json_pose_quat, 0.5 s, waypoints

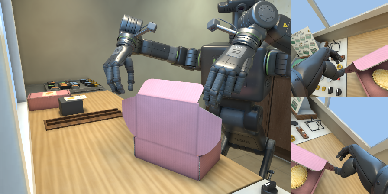R 619 -132 1072, -2 20 -98, 100 4 -2, 30, tips 15 24 124, 24 70 125, 6 70 125, -10 40 66, -21 39 60. L 605 158 1073, 4 -19 -98, -100 -3 -3, 24, tips 15 -28 123, 24 -67 125, 6 -67 124, -10 -40 65, -21 -39 59. Base. Camera 1127 376 1223, -74 -62 -24, -64 77 -3
{"right": {"position": [0.619, -0.132, 1.072], "rotation": [0.080, -0.692, -0.715, -0.064], "gripper": 0.030, "thumb": [0.015, 0.024, 0.124], "index": [0.024, 0.070, 0.125], "middle": [0.006, 0.070, 0.125], "ring": [-0.010, 0.040, 0.066], "little": [-0.021, 0.039, 0.060]}, "left": {"position": [0.605, 0.158, 1.073], "rotation": [0.056, 0.713, -0.694, 0.082], "gripper": 0.024, "thumb": [0.015, -0.028, 0.123], "index": [0.024, -0.067, 0.125], "middle": [0.006, -0.067, 0.124], "ring": [-0.010, -0.040, 0.065], "little": [-0.021, -0.039, 0.059]}, "base": [0.000, 0.000, 0.000]}

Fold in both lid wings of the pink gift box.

{"right": {"position": [0.619, -0.133, 1.071], "rotation": [0.081, -0.691, -0.716, -0.065], "gripper": 0.031}, "left": {"position": [0.607, 0.157, 1.071], "rotation": [0.082, 0.713, -0.693, 0.068], "gripper": 0.032, "thumb": [0.015, -0.023, 0.124], "index": [0.024, -0.070, 0.125], "middle": [0.006, -0.070, 0.125], "ring": [-0.010, -0.041, 0.066], "little": [-0.021, -0.039, 0.060]}}
